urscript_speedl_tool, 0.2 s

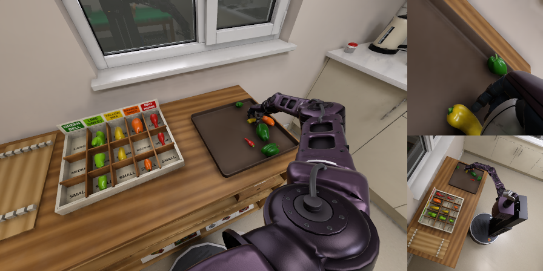R 254 563 600, 0 100 0, -41 0 91, 24, tips 12 14 104, 13 65 105, 5 36 62, -9 33 56, -18 33 50. Base. Head -34 49. Camera 582, 0 75 66, 100 0 0

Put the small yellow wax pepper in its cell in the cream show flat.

speedl(in_tool([0.002, -0.003, -0.003, 0.00, 0.00, 0.00]), a=5)
rq_move(179)
set_thumb([0.000, 0.000, 0.000])
set_index([0.000, 0.000, 0.000])
set_middle([0.000, 0.000, 0.000])
set_ring([0.000, 0.000, 0.000])
set_little([0.000, 0.000, 0.000])
set_base([0.000, 0.000, 0.00])
set_head([0.00, 0.00])
